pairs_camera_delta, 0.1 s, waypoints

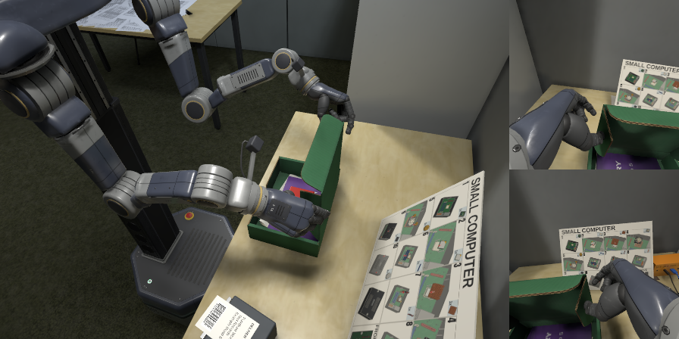R 129 83 701, 57 11 81, 74 36 -57, 21, tips 13 22 124, 15 72 125, 7 44 74, -10 40 66, -22 39 60. L 223 -103 865, 13 99 4, -98 13 13, 21, tips 13 -22 125, 15 -72 125, 7 -44 74, -10 -40 66, -21 -39 60. Base. Camera 786, -9 -68 -73

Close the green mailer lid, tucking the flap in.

R: position x=+3 y=-4 z=+2 rotation rx=-4.6 ry=-5.5 rz=-5.3 grip=+3 thumb thumb_x=+5 thumb_y=-4 thumb_z=+1 index index_x=+0 index_y=+0 index_z=+0 middle middle_x=+0 middle_y=+0 middle_z=+0 ring ring_x=+0 ring_y=+0 ring_z=+0 little little_x=+0 little_y=+0 little_z=-1 | L: position x=+0 y=+3 z=-5 rotation rx=+4.0 ry=+6.9 rz=+4.1 grip=+3 thumb thumb_x=+3 thumb_y=+3 thumb_z=+1 index index_x=+0 index_y=+0 index_z=+0 middle middle_x=+0 middle_y=+0 middle_z=+0 ring ring_x=+0 ring_y=+1 ring_z=-1 little little_x=+0 little_y=+0 little_z=-1 | base forward=+0 left=+0 turn_left=+0.0
